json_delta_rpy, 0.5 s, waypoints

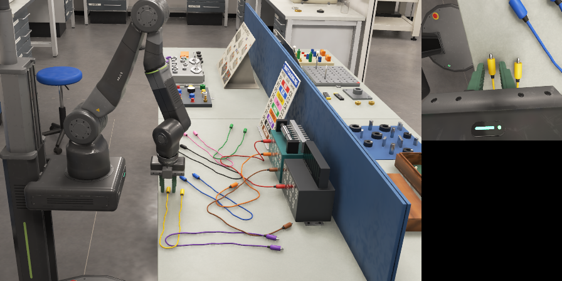R 336 -58 876, 0 18 -98, 100 -1 0, 27. Base. Camera 420 -1662 1786, 3 91 -41, 100 -2 3

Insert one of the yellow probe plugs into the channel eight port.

{"arm": {"position": {"x": 0.5, "y": 0.0, "z": -1.6}, "rotation": {"roll": 0.0, "pitch": -0.1, "yaw": 0.0}, "grip": 0.00}}
